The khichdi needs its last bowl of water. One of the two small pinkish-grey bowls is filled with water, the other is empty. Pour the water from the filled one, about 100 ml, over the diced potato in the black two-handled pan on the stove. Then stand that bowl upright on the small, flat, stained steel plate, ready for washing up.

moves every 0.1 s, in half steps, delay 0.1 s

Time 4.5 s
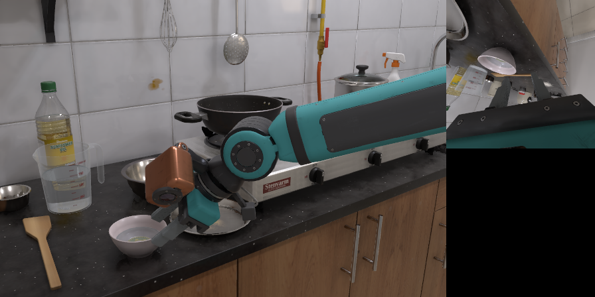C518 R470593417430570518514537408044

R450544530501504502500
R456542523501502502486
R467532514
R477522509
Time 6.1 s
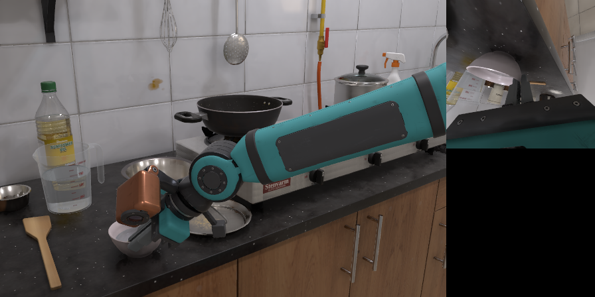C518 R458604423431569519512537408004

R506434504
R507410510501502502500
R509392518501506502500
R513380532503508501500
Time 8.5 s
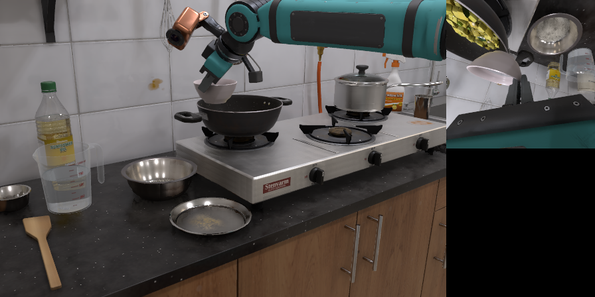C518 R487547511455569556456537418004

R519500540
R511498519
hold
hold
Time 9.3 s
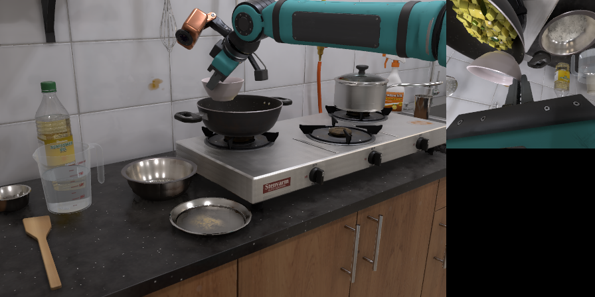C518 R491547520456569557455537419004

R504488503483500515500
R505486502475500518500
R507486506469500524500
R508486507467500524500
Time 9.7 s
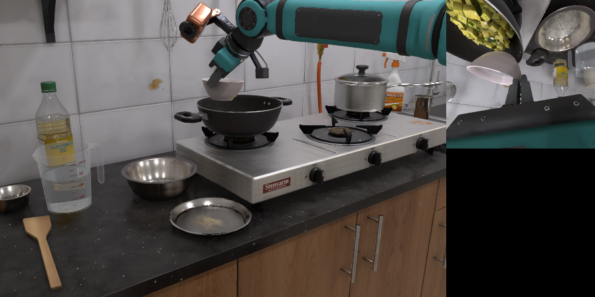C518 R491546520451571551452527416004

R507484510469500524500
R509484509471498523500
R510486511475498521500
R512486512475500521500
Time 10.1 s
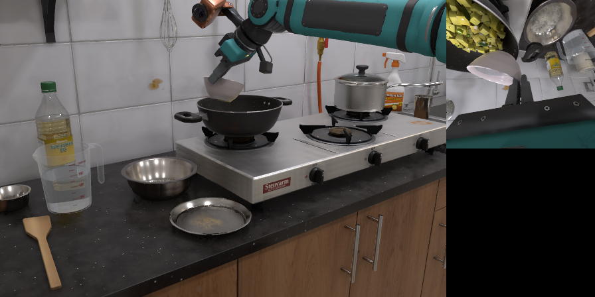C518 R492544522441571537450503413004

R512484512474500519500
R512484512474500519500
R513484514474500519500
R514484515476500520500
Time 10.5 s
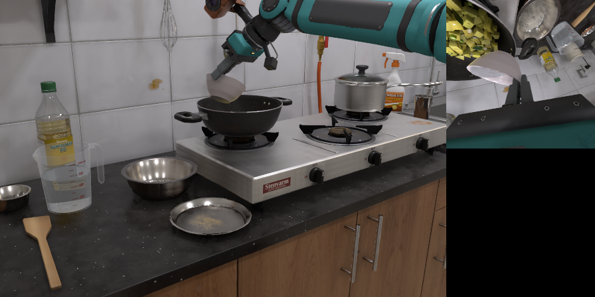C518 R494542524432569525451483414004

R515482517476500520500
R517484516474500519500
R517484516474500519500
R518484518474500519500
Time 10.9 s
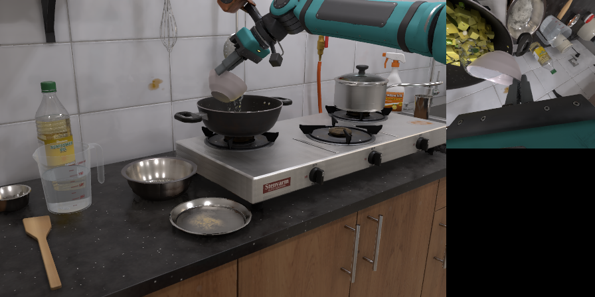C518 R496540527424563515454465418004

R518482518475500521500
R518482520475500521500
R519482522475500521500
R519482522474500519500
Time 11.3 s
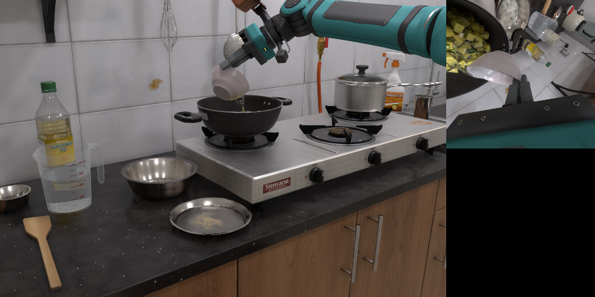C518 R499537530417555505460447426004

R520482524473500522500
R520480524471500523500
R521480525468500526500
R522482527466498525500
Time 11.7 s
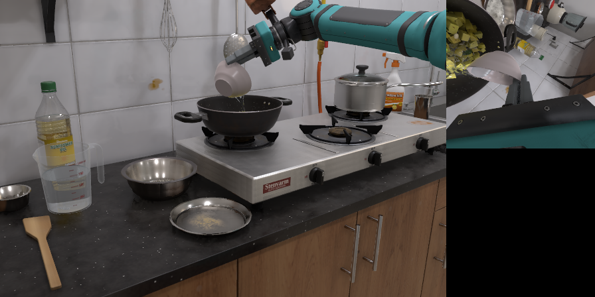C518 R502535535410544497468430436004

R523484529465498528500
R525486530465500528500
R525488530465500528500
R524492528464500526500
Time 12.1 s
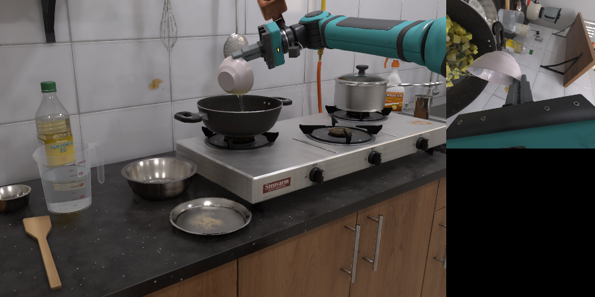C518 R506532540405528489480414452003

R520494524471500523500
R515496517479500517500
R507496506489500510500
R503496501
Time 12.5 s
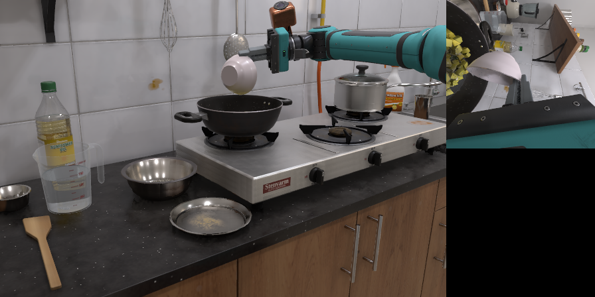C518 R509531545402512485493405469003

hold
hold
hold
R498498496
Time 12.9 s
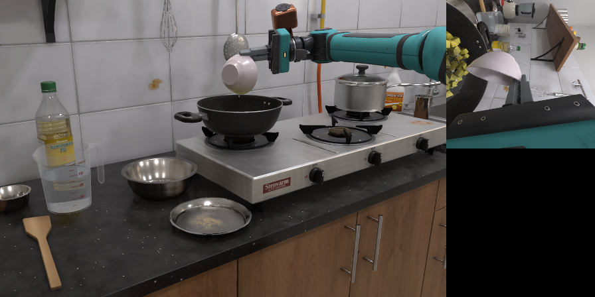C518 R510531545402510485494404471003

R497498495
hold
hold
hold
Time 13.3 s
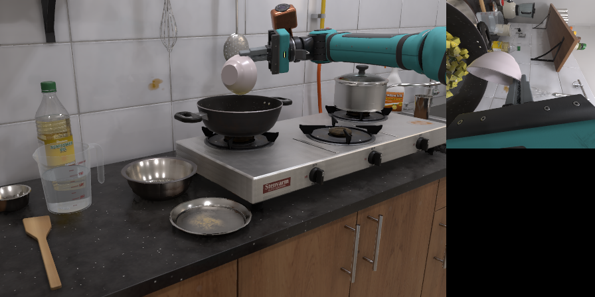C518 R509531545402510485494404471003

R498498496498500501500
hold
R499498494502500499500
R498496490509498496500
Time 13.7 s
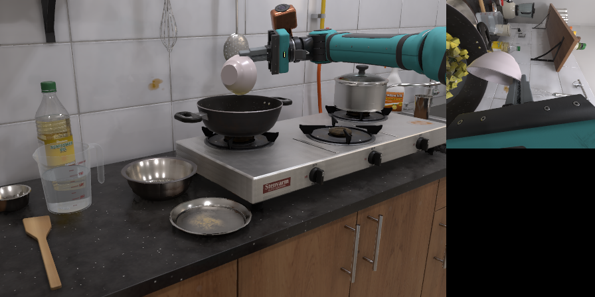C518 R509531545402510485495404472003

R495496480520496491500
R491498467529494486500
R488498451537492485500
R484498439541492483500
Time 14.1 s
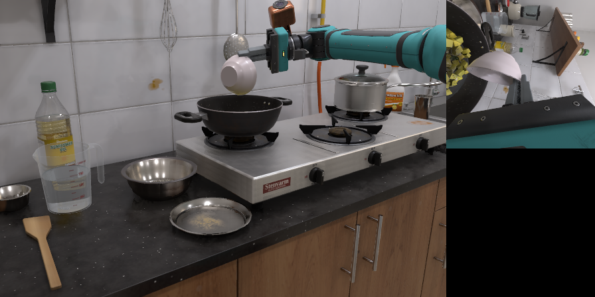C518 R508532543402516484491408463003

R483498431542492480500
R481502423542492480500
R480502416542490480500
R481504409542490480500
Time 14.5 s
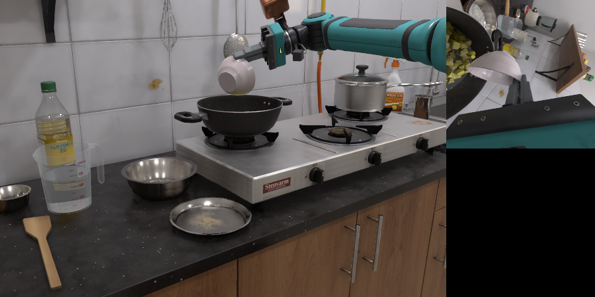C518 R505532532406530486484421441003

R480506406542490480500
R479506399542492480500
R479510395542492480500
R477510391542492480500
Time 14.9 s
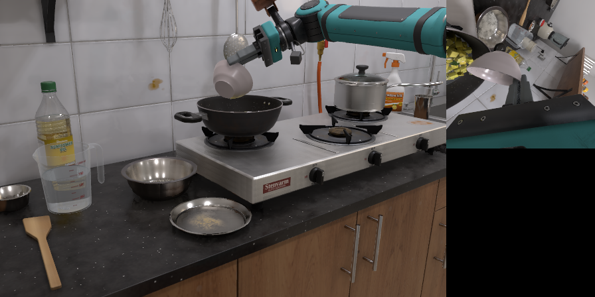C518 R502533516411544490480440422003

R477514387542492480500
R475516383540492481500
R476522381540492481500
R477526378540492481500
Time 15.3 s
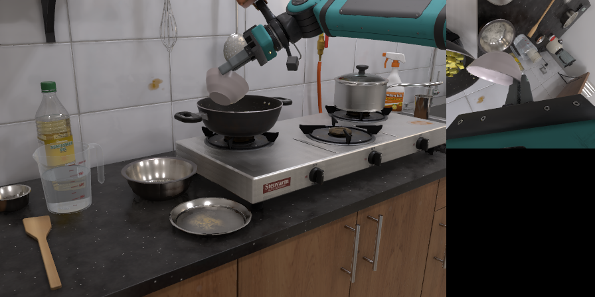C518 R497536497417556498478464409003

R477532378540490481500
R478540380540490481500
R480554388538492482500
R483574399536492483500
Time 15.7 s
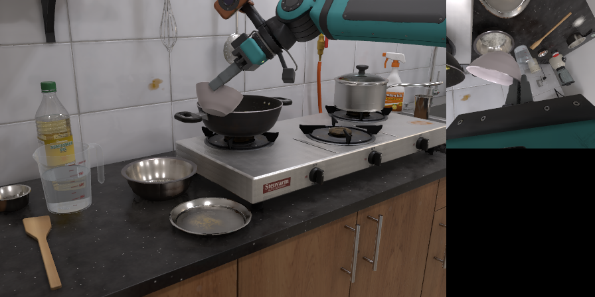C518 R493542476424564509480490403003

R488592415534492484500
R492610437534492484500
R496620453534492484500
R497626466533494485500
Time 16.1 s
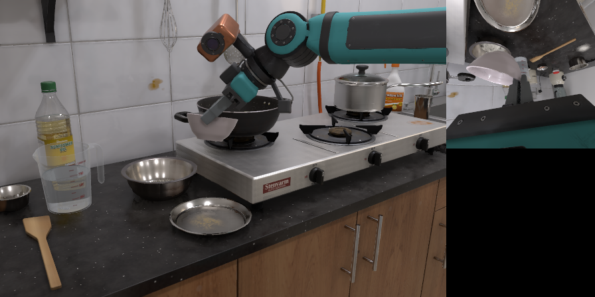C518 R490557461430568520485513402003

R501628473531494485500
R501628479525494488500
R502624486518496491500
R502610490
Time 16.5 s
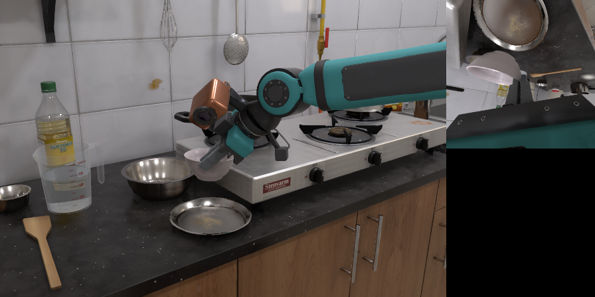C518 R489577456435569530489531406003

R504592494
R505570496
R503552496500500500500
R502534499
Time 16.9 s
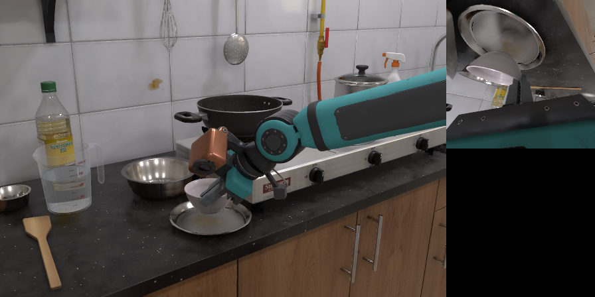C518 R489598454436569533492537407003

R502522499
hold
hold
hold
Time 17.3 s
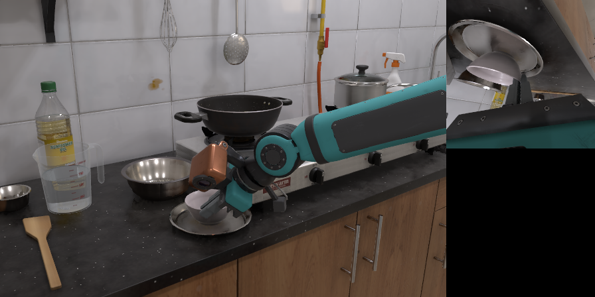C518 R489603454436569533492537407003

hold
hold
R504498500
hold
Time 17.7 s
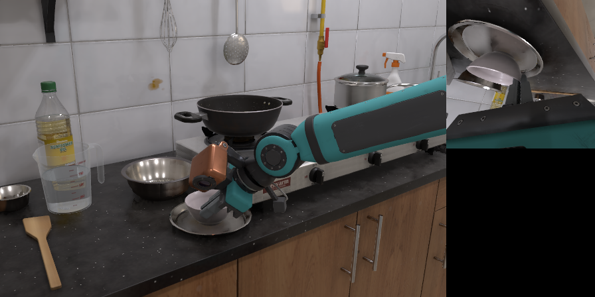C518 R489603454436569533492537407003

R505496502
hold
hold
R502498499
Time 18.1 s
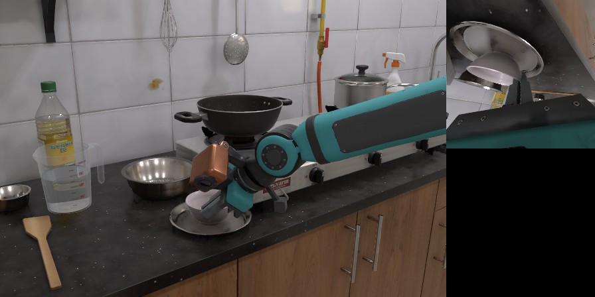C518 R489603455436569533492537407003

hold
hold
hold
hold
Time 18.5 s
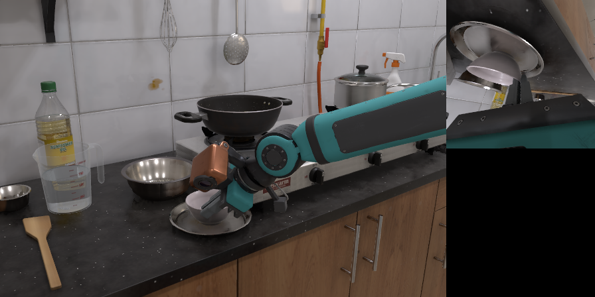C518 R489603455436569533492537407003

hold
R502498499500500500540
hold
hold
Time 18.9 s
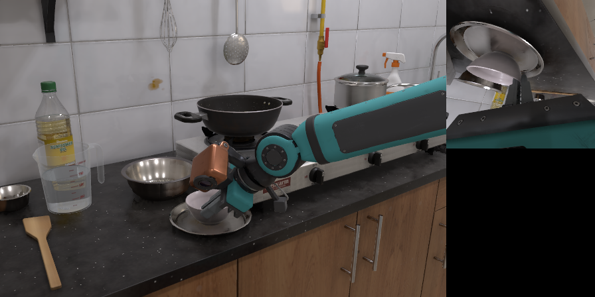C518 R489603455436569533492537407014

R502496499
hold
hold
R505492497
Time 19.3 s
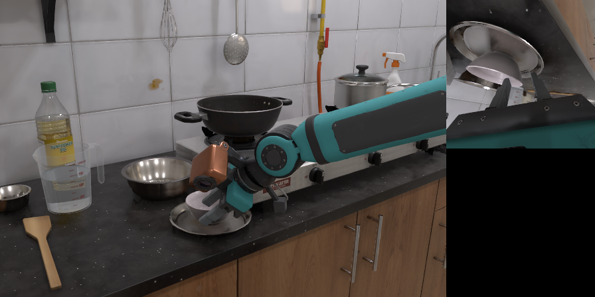C518 R489603455436569533492537407043

R513482494
R527462487500500500512
R542438480
R552418473500500500540
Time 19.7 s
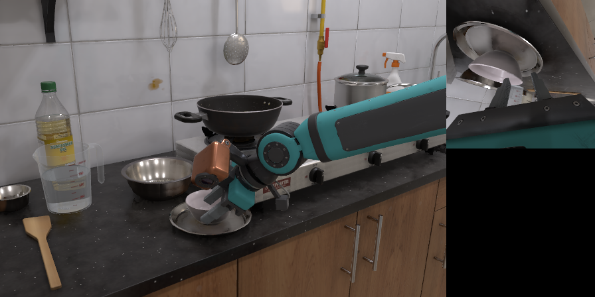C518 R490602454436569533492537407044

R555406472500500500540
R553402472500500500533
R548402475
R542414480
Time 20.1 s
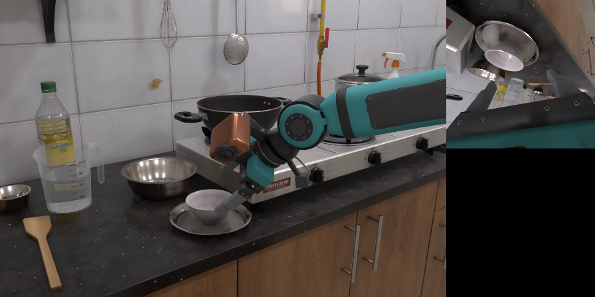C518 R499586449436569533492537407110

R529434486
R518458491
R509480496
hold
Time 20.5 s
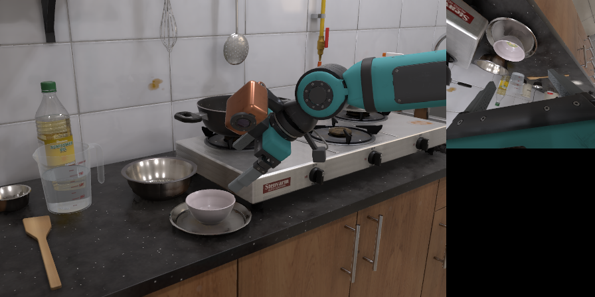C518 R505574446436570533492537407110

hold
hold
hold
hold
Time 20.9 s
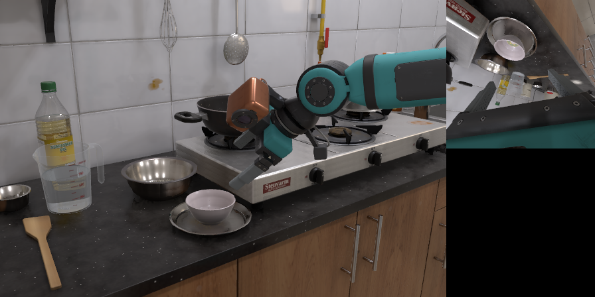C518 R505573446436570533492537407110

hold
hold
hold
hold
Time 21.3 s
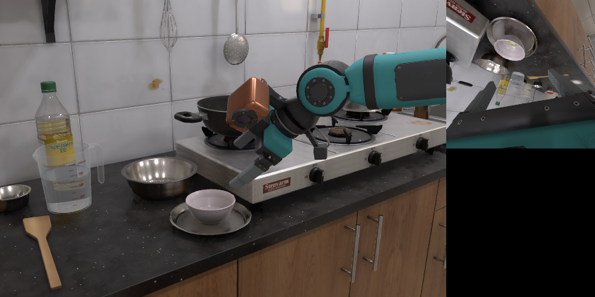C518 R505573446436570533492537407110

hold
hold
hold
hold
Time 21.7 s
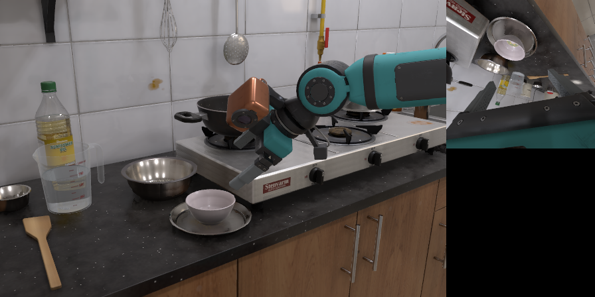C518 R505573446436570533492537407110

hold
hold
hold
hold
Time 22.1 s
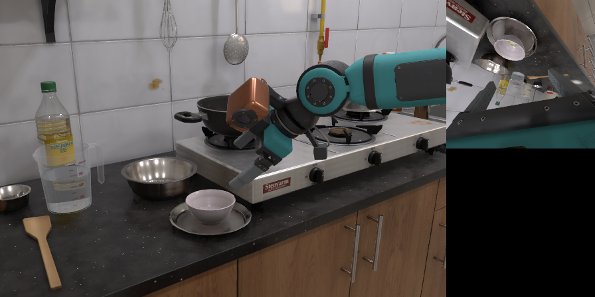C518 R505573446436570533492537407110

done
